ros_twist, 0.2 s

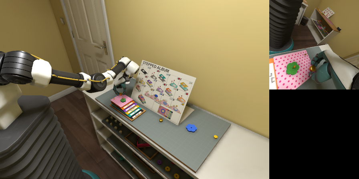R 476 -411 887, 0 0 -100, 6 100 0, 25, tips 15 27 124, 24 67 126, 6 67 125, -10 40 66, -22 39 59. Base. Camera -468 -675 1558, 82 14 -56, 11 -99 -8

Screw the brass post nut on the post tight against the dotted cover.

twist: {linear: {x: 0.005, y: 0.002, z: -0.001}, angular: {x: 0.01, y: 0.00, z: -0.04}}
gripper: {position: 0.018}
thumb: {thumb_x: -0.001, thumb_y: 0.025, thumb_z: 0.000}
index: {index_x: -0.005, index_y: -0.035, index_z: 0.000}
middle: {middle_x: 0.000, middle_y: -0.025, middle_z: 0.000}
ring: {ring_x: 0.000, ring_y: 0.000, ring_z: 0.000}
little: {little_x: 0.000, little_y: 0.000, little_z: 0.000}
cmd_vel: {linear: {x: 0.000, y: 0.000}, angular: {z: 0.00}}
